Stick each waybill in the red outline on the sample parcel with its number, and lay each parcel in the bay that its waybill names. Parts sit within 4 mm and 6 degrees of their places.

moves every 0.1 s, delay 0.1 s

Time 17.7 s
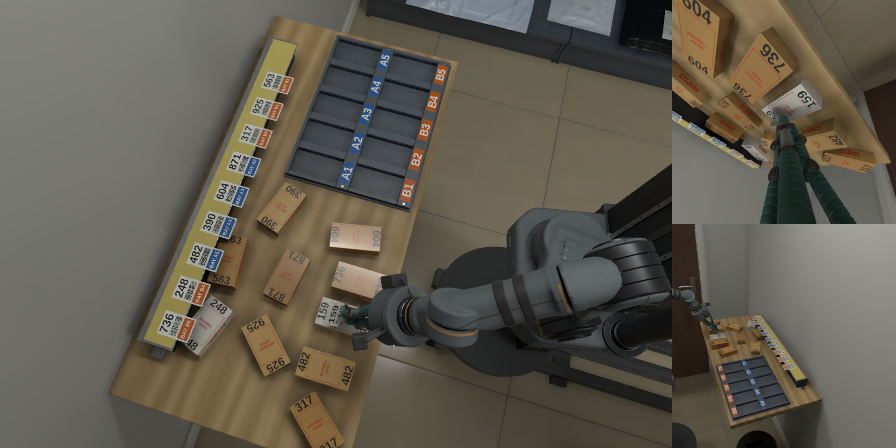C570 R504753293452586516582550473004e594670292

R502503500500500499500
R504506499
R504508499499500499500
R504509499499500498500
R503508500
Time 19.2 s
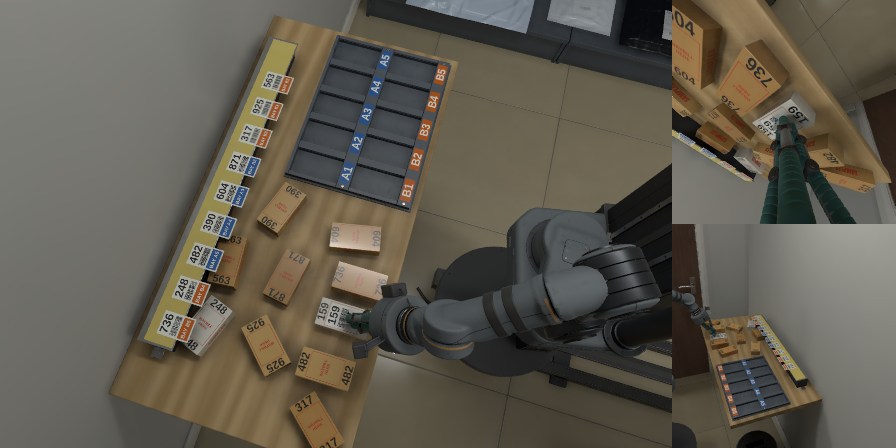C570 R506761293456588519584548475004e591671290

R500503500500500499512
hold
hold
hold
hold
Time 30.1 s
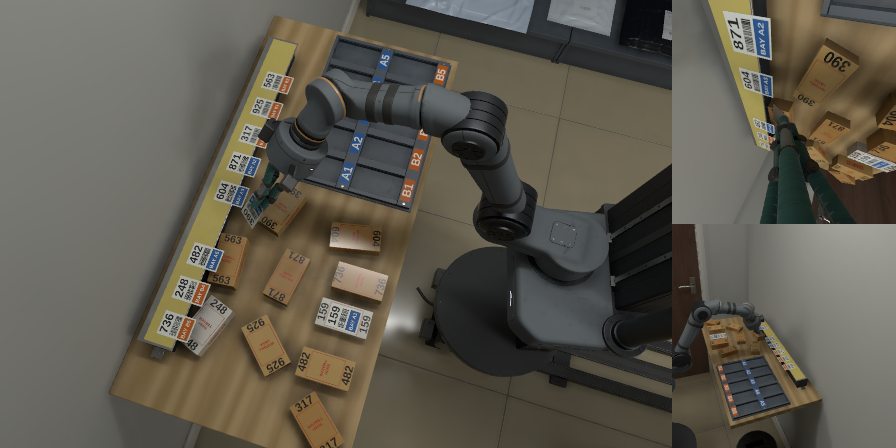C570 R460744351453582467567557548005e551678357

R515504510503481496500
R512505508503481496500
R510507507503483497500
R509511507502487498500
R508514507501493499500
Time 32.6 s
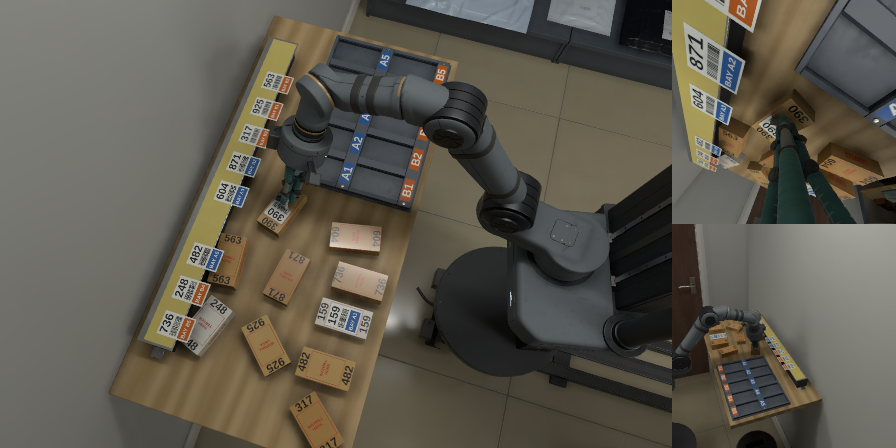C570 R470760360473592470552540575004e545683363

R500503500501500500512
R500503500501500500500
hold
hold
hold
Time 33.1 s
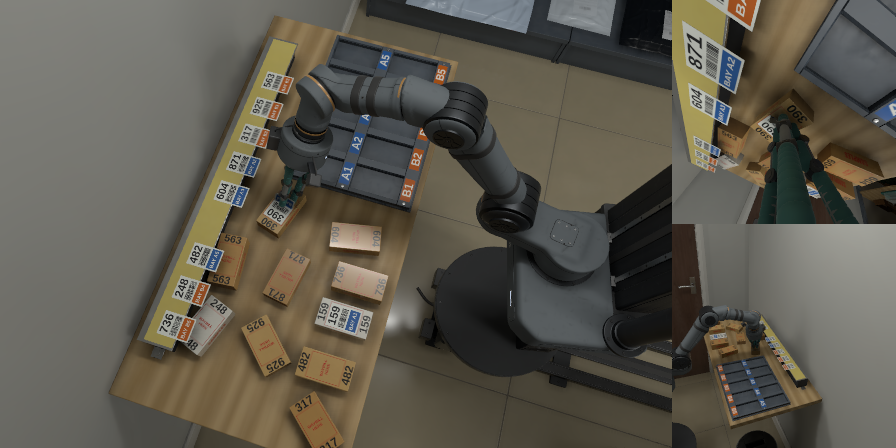C570 R470760360473592471552539576017e546683363

hold
R500502500499500499500
R499502501497500495500
R499502501494500491500
R499502501495500493500
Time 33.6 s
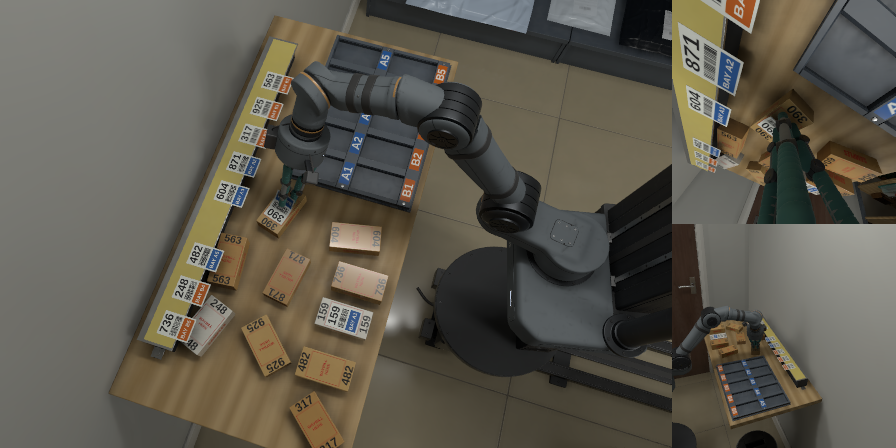C570 R470760360479592467555539574017e541686365

hold
hold
R500502499500500500512
hold
hold
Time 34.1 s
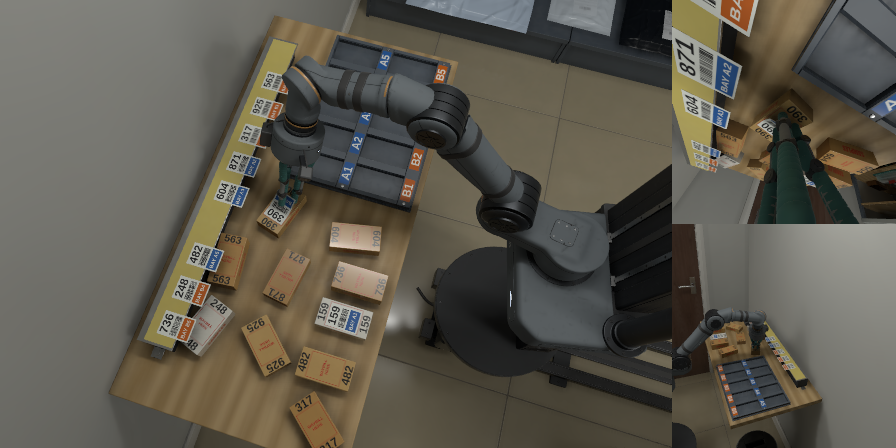C570 R470760360480592466556539573022e540688366

R499503500
hold
hold
R501500501501500502500
R503496504502500504500
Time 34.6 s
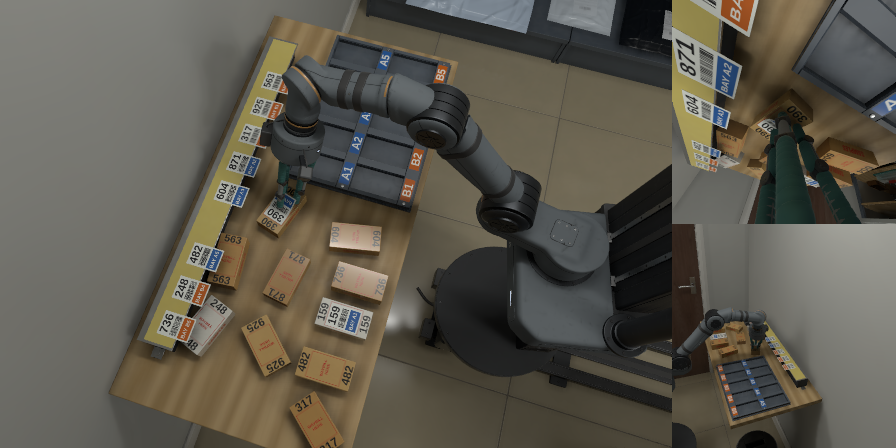C570 R470760360479592466555539573028e541687365

R505493508499500505500
R506492510495500506500
R505495508
hold
hold
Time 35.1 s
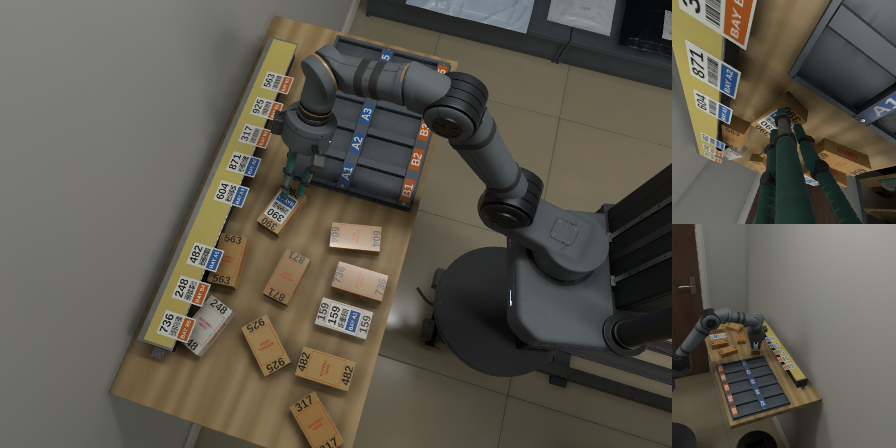C570 R472757364473589463552546572029e546684368

hold
hold
hold
hold
R494500491497498502500
R489500485495497503500
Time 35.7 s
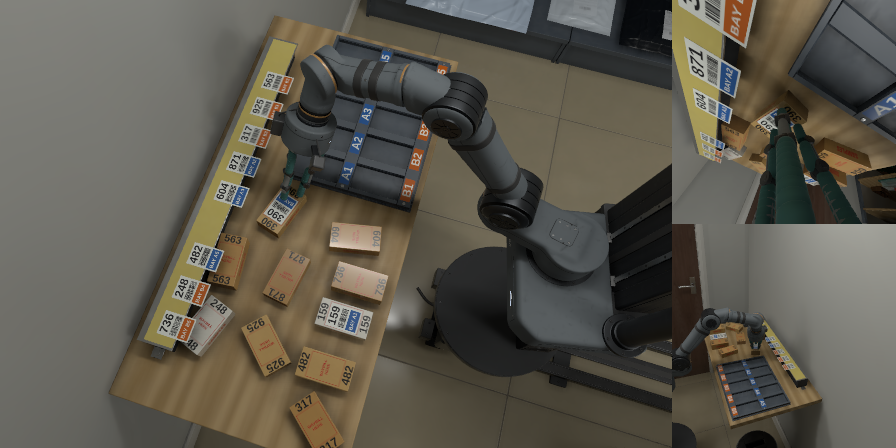C570 R472757363473589463552546572029e546684368

R490505487
R495509493
R498507497
R500502500
R499497499
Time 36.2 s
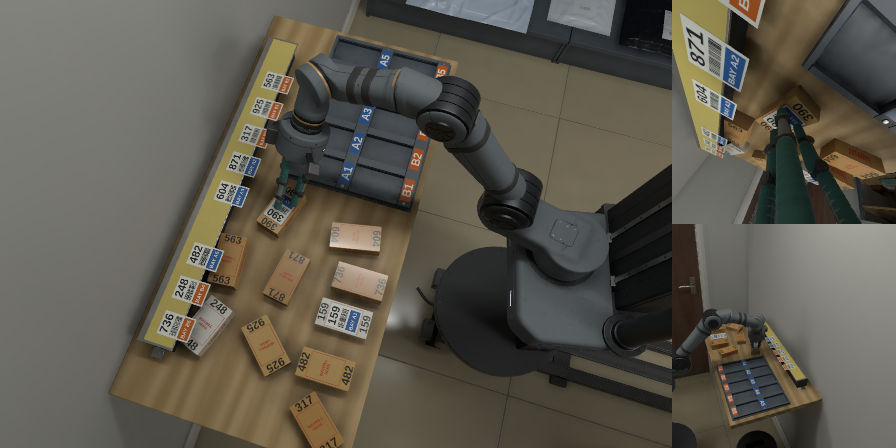C570 R469759359472587459549550571029e544685368

R497492496
R489492484
R482497473
R485506476
R493511491
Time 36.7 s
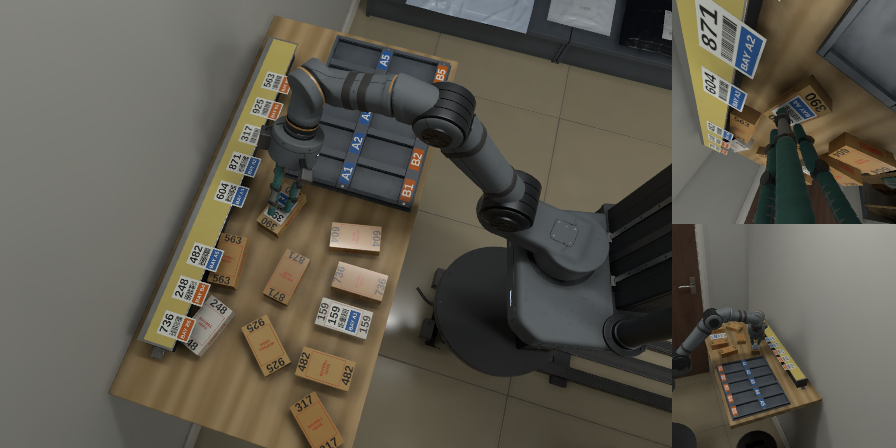C570 R463757351472587459549550571029e540687363

R500507501
hold
hold
R500492504500500500497
R500482507499502500500
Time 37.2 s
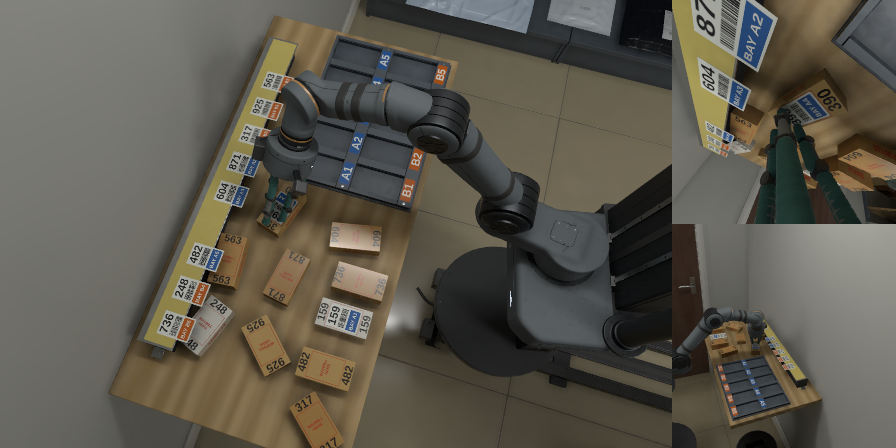C570 R463759350472587459549550571029e540687363

R500481509498508502500
R500488508497515503500
R500494508497518503500
R500496508497518503500
R500497509497518503500
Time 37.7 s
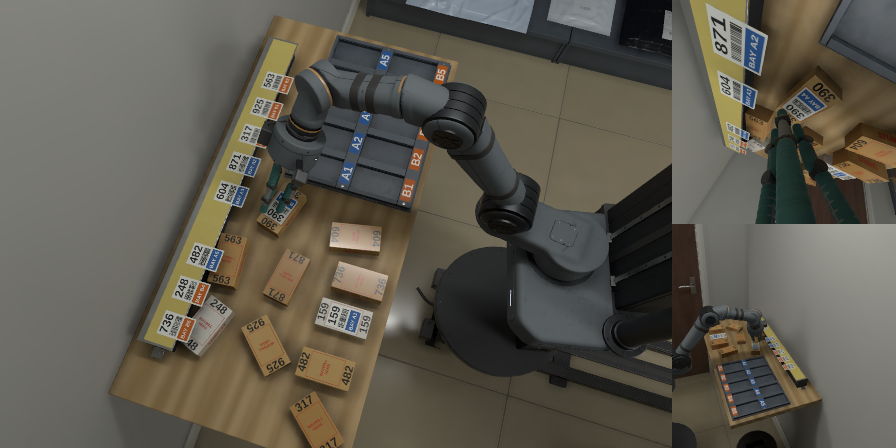C570 R463752354460584463561555557026e548680361

R500498510497519503500
R500498510498519504500
R500499511498518504500
R500499511498518504500
R500499512499519504500
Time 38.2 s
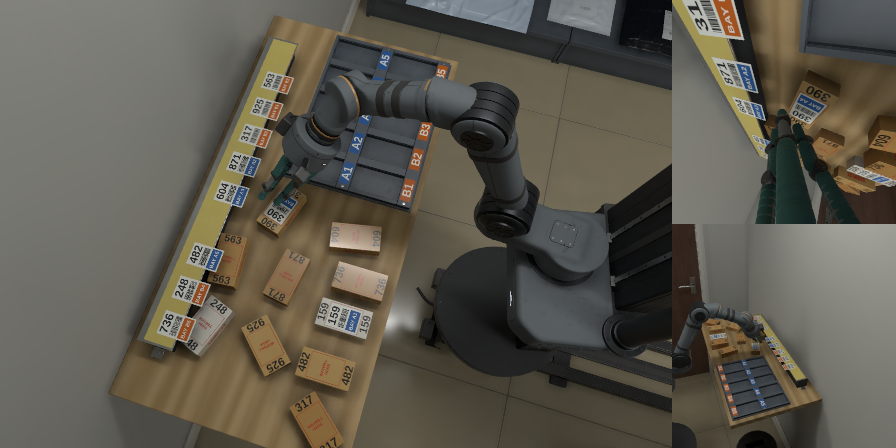C570 R463751360443578475572562531026e558675356

R500499512499519504500
R500499512499518504500
R500500513500518504500
R499500512500518504500
R498501510500519504500
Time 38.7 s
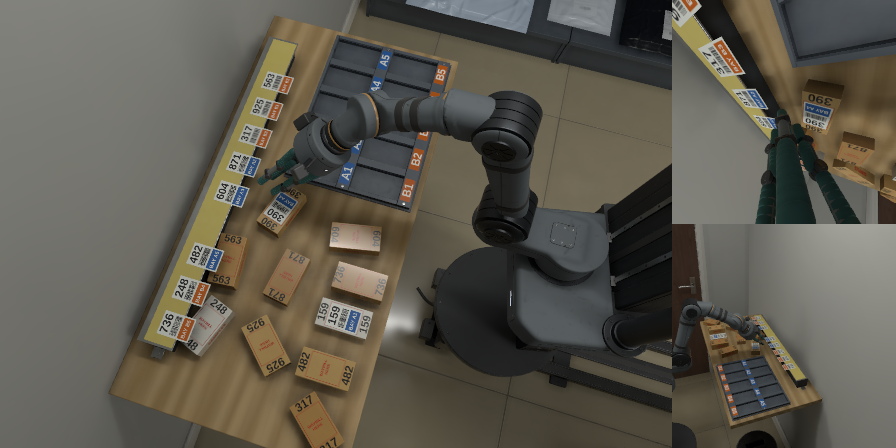C570 R463751366432573496573568504026e563672349

R498502511501519504500
R498502510501519505500
R497502510501517505500
R494506510501512503500
R490510511501507501500
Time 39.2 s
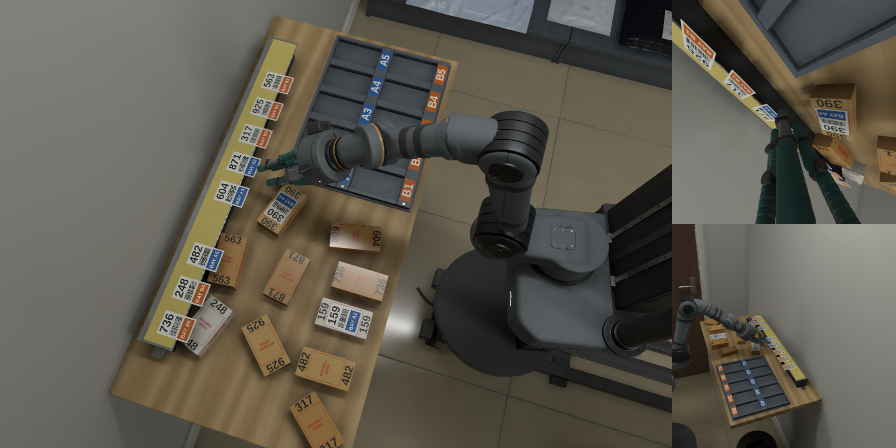C570 R461752372428567519565574482026e561672341

R492508508501503500500
hold
hold
hold
hold
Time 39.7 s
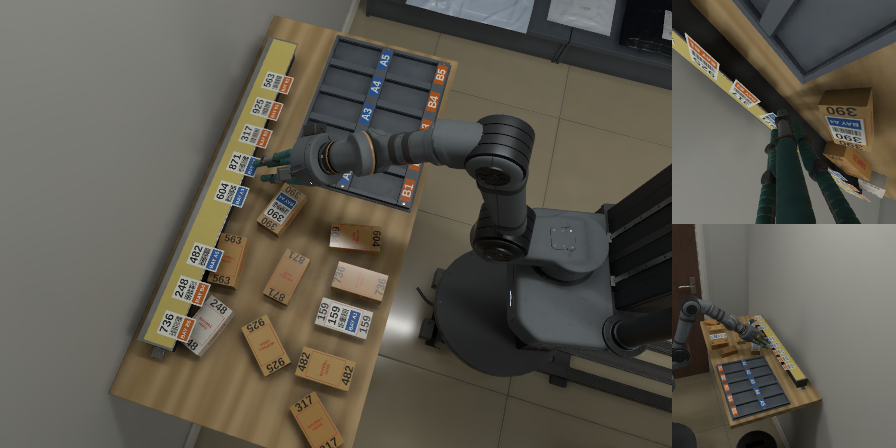C570 R459754374429567523563575480026e559673342

R496504501
R492507503
R488506504
R487501504
R489495501
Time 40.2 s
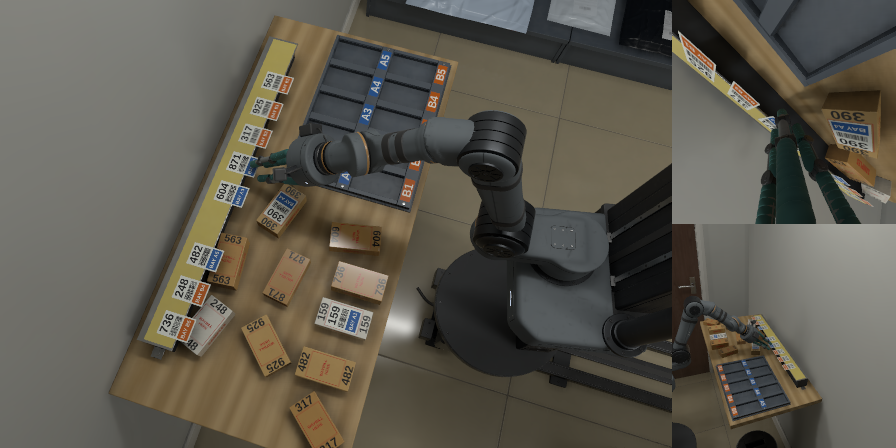C570 R456756376429567523564574480026e555674344

R494492501
R496493501
R497498501
R499499501
hold
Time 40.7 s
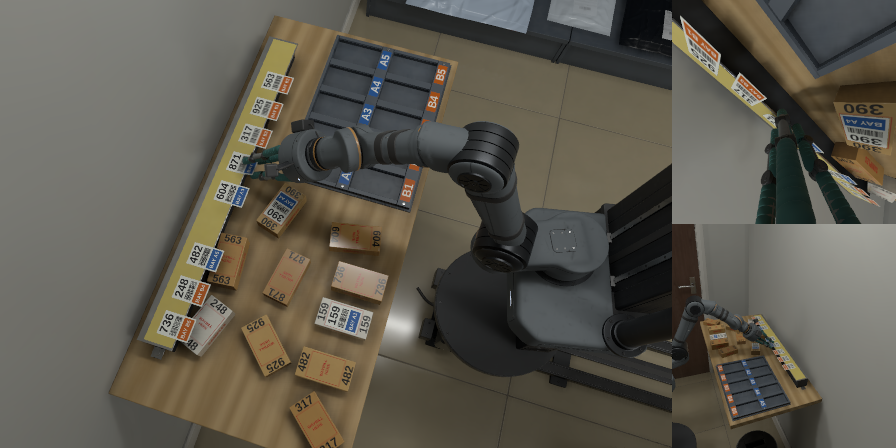C570 R453754377429567522564574480026e553676340

hold
hold
R500500500500500500474
hold
hold
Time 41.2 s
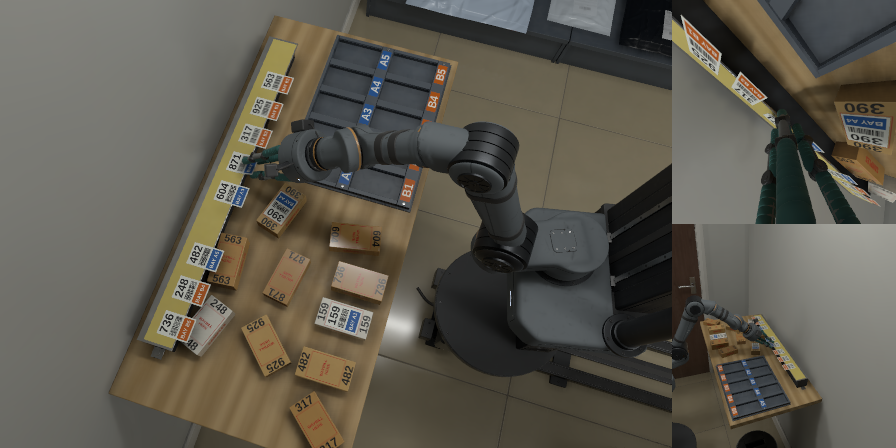C570 R453754376429567523564574480020e553676340

hold
hold
hold
hold
R501500499
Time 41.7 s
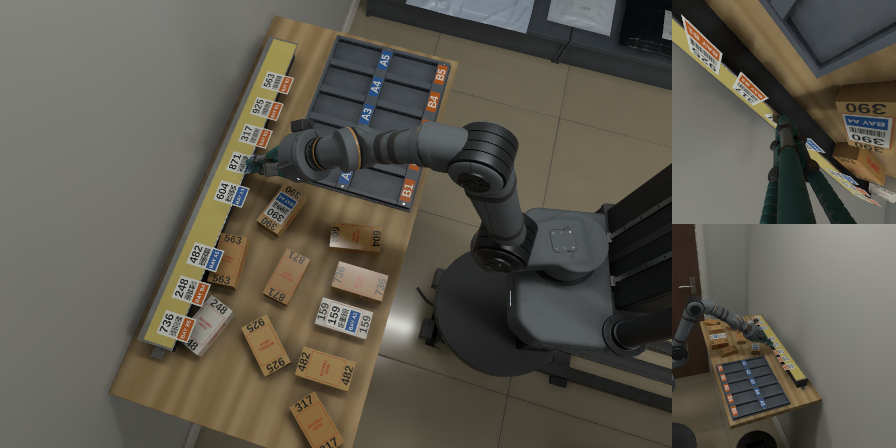C570 R453754377429567523563575480005e553676340

hold
hold
R499493499
R498484499
R501475496
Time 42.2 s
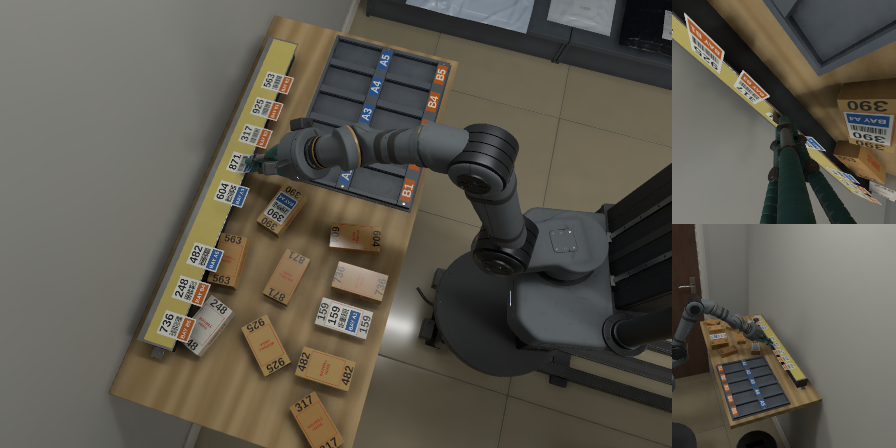C570 R452751376429567522564574480005e553676338

R505471493500499500500
R506477488500493498500
R505487481500486497500
R506495476499482496500
R507499473499480496500
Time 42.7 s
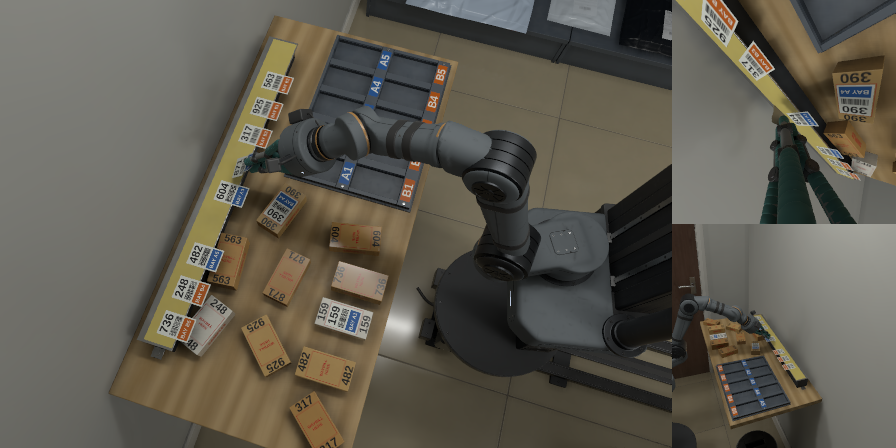C570 R455741368429570510569572491005e559673336

R507501472499480496500
R506503472499481496500
R507504472500481496500
R507503472500481496500
R508503472501481496500
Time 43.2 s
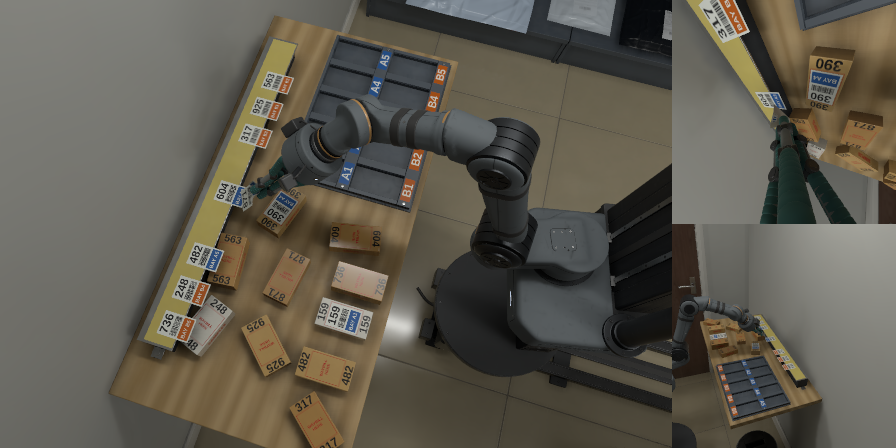C570 R459742354435575486573566516004e559673341

R508503472501481496500
R508503472501481496500
R508503472501481496500
R508503473501481496500
R508503473502481496500
